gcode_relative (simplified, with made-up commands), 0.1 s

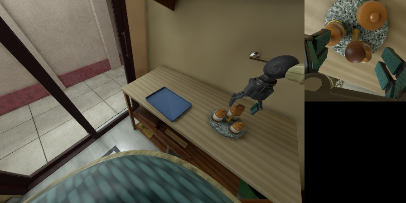R 704 -138 177, -1 1 -100, 4 -100 -1, 90. Camera 116 46 602, 56 41 -72, 59 -81 0

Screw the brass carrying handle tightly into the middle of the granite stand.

G91 G1 X0.1 Y-0.9 Z17.6 A0.0 B0.0 C0.0 S111.6
